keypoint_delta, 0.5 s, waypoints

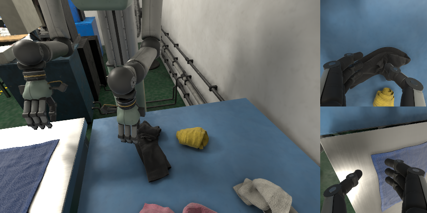R -411 396 429, 4 93 -37, 9 -37 -92, 50, tips 0 -35 145, 23 32 146, 0 33 147, -23 33 146. L -106 459 425, 3 100 8, 20 -8 98, 47, tips 0 33 145, 23 -31 147, 0 -31 147, -23 -32 147. Base. Camera 1378, -1 62 78, 100 2 0

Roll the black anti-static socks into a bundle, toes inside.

R500500500500502504501499496t500499500i500501500m500500500r500500500 L555523610502515435478477435t500501500i500500500m500500500r500500500 B500500500
